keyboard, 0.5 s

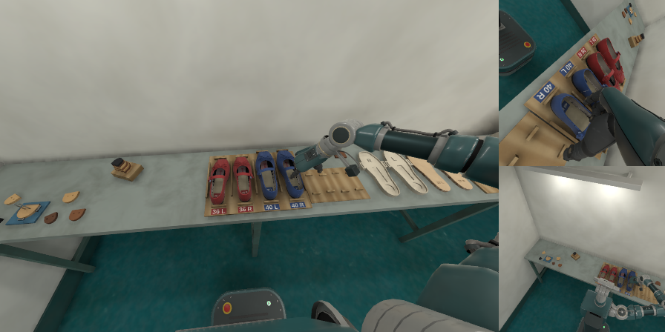R 212 505 382, 24 94 24, -96 26 -10, 62, tips 15 -5 125, 15 100 125, 6 44 71, -10 41 62, -22 39 57. Base. Head -5 50. Camera 617, 0 77 64, 100 0 0

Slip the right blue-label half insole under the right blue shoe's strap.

> d13 f11 w2 i4 l10 z7 thumb 0 -2 -1 index 0 2 -1 middle 0 -1 1 ring 0 0 2 little 1 0 1
